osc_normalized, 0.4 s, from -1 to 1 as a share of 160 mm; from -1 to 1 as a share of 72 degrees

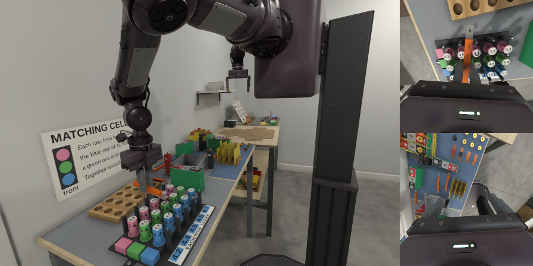R 381 -319 404, 0 0 -100, -82 -57 0, 110. L 339 417 141, -1 0 -100, 0 -100 0, 14. Base. Camera -94 710 407, 59 -78 -22, -80 -59 -5

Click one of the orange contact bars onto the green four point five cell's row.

[-0.002, 0.002, 0.001, 0.000, 0.000, 0.000, -1.00, -0.261, 0.305, -0.158, 0.002, 0.003, 0.151, 1.00, 0.000, 0.000, 0.000]
